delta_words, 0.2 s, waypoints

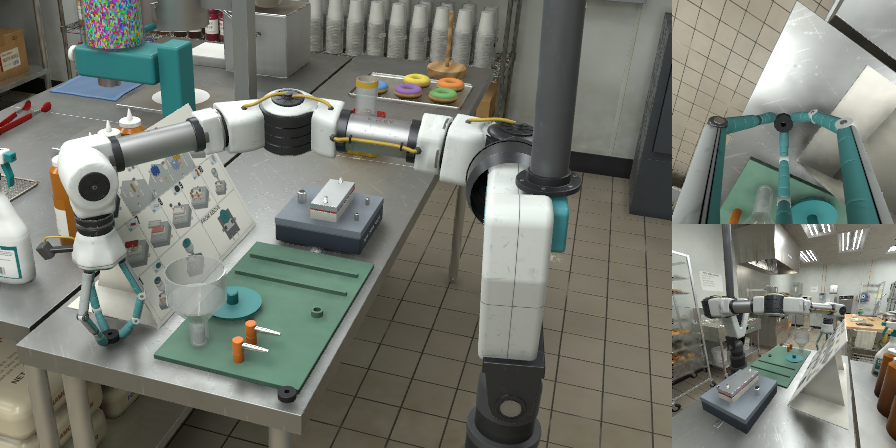R -367 792 1102, 0 100 0, 32 0 95, 25, tips 0 -20 199, 16 9 199, -16 10 199. Base. Camera 808, 1 46 89, 100 -2 0

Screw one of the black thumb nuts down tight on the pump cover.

R close 16t500510497i487493495m513492495 B500500500
